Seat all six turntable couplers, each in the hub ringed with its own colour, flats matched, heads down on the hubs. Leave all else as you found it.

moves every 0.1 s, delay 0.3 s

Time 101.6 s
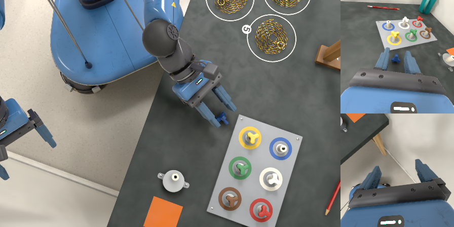C583 R429671249515585450422479441094e402667341 L531694271562548437428500430042e496667388

L500502500
hold
hold
L500500500500500500482
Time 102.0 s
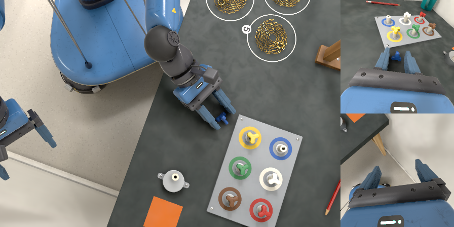C583 R429671249515585450422479441094e402667341 L531699271562547437428500430042e496667387

hold
hold
hold
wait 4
L500499500
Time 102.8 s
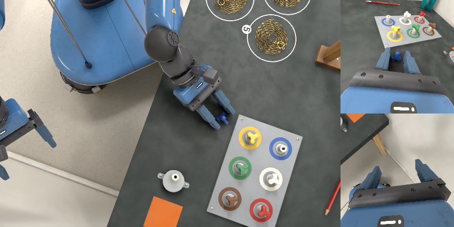C583 R429671249515585450422479441094e402667341 L531699271562547437428500430032e496667387

L500495500
L500490500
L500484501
L500481501
L500484500
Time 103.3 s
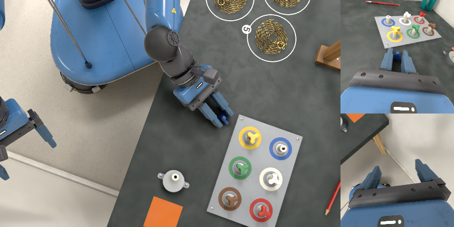C583 R429671249515585450422479441094e402667341 L531698270562547437428500430026e496667387

L500489500
hold
hold
hold
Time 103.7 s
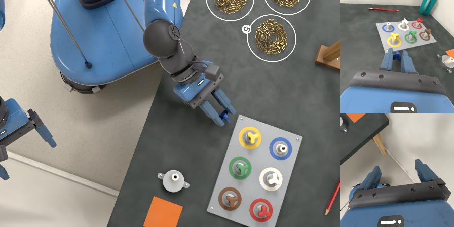C583 R429671249515585450422479441094e402667341 L531691271561548437428500430026e496667387

L505492497503499504500
L511483494506497508500
L520476489511495515500
L528473485516494521500
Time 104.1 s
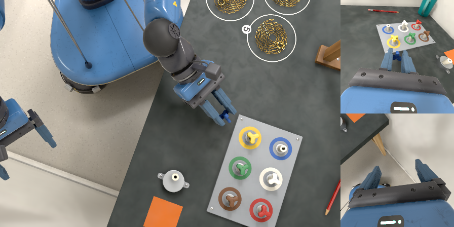C583 R429671249515585450422479441094e402667341 L531690271562548437428500430026e496667387

L531471483519494525500
L532471483520494526500
L532471483521493526500
L531471484521493526500
